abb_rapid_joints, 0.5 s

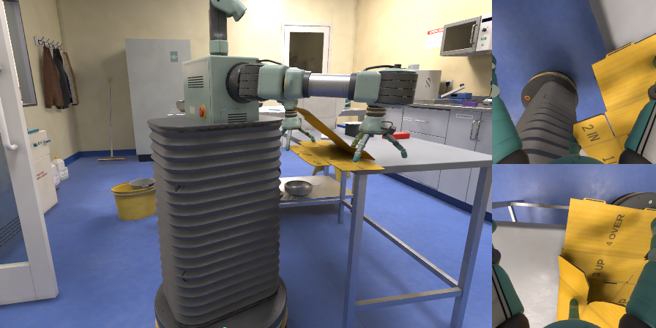R joints 84 60 -87 110 -126 105 63, 456 -311 825, 2 5 -100, -70 72 2, 142, tips 0 -109 127, 95 55 129, -93 54 130. L joints 93 36 -107 109 -121 86 29, 479 156 784, 7 -3 -100, 94 -34 8, 142, tips 0 110 126, 96 -55 128, -95 -55 129. Torso joints 260. Base. Camera -436 -990 1071, 48 84 -25, 87 -49 -1
T_ROB_R: MoveAbsJ [84.3,59.5,-86.7,109.9,-125.5,105.0,63.1], vmax, fine, tool0;
T_ROB_R: g_MoveTo 142.1;
T_ROB_R: Set_thumb [0.0,-109.1,127.2];
T_ROB_R: Set_index [95.3,54.6,128.9];
T_ROB_R: Set_middle [-93.4,53.9,130.2];
T_ROB_L: MoveAbsJ [92.9,36.5,-106.5,108.9,-121.2,85.8,28.8], vmax, fine, tool0;
T_ROB_L: g_MoveTo 142.1;
T_ROB_L: Set_thumb [0.0,109.7,126.5];
T_ROB_L: Set_index [95.7,-55.2,128.4];
T_ROB_L: Set_middle [-95.3,-55.4,128.6];
Set_torso [260.4];
Set_base [0.0,0.0,0.0];

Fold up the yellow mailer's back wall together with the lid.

T_ROB_R: MoveAbsJ [98.2,55.3,-97.3,92.0,-129.3,117.9,38.2], vmax, fine, tool0;
T_ROB_R: Set_thumb [0.0,-109.3,127.0];
T_ROB_R: Set_index [96.0,54.9,128.1];
T_ROB_R: Set_middle [-86.2,56.2,132.9];
T_ROB_L: MoveAbsJ [92.2,34.2,-108.1,104.5,-117.2,88.3,24.6], vmax, fine, tool0;
T_ROB_L: Set_thumb [0.0,103.6,130.5];
T_ROB_L: Set_index [96.6,-55.6,127.2];
T_ROB_L: Set_middle [-95.4,-55.4,128.4];
